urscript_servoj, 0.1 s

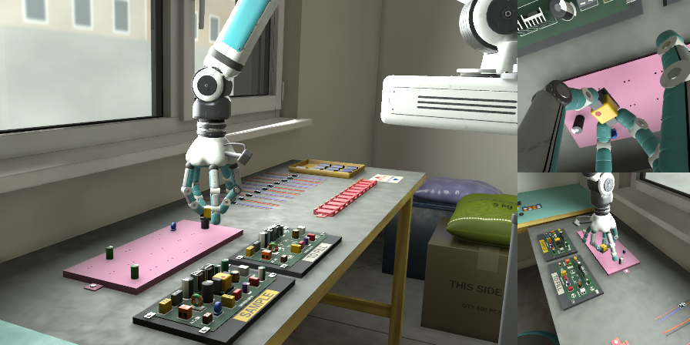R joints -31 49 101 0 29 -4, 513 271 72, 0 0 -100, 82 58 0, 31, tips 0 -24 146, 89 -29 145, 14 19 146, -14 19 147, -91 -29 144. Torso joints 762. Camera -272 999 348, 66 -73 -18, -74 -67 3
servoj([-0.5380, 0.8601, 1.7697, -0.0066, 0.5073, -0.0708])
rq_move(205)
set_thumb([0.000, -0.024, 0.146])
set_index([0.089, -0.029, 0.145])
set_middle([0.014, 0.019, 0.146])
set_ring([-0.014, 0.019, 0.147])
set_little([-0.091, -0.029, 0.144])
set_torso([0.762])

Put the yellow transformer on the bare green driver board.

servoj([-0.5303, 0.8067, 1.8911, -0.0005, 0.4458, 0.3441])
rq_move(228)
set_thumb([0.000, -0.011, 0.140])
set_index([0.089, -0.029, 0.146])
set_middle([0.007, 0.010, 0.141])
set_ring([-0.008, 0.010, 0.141])
set_little([-0.089, -0.029, 0.145])
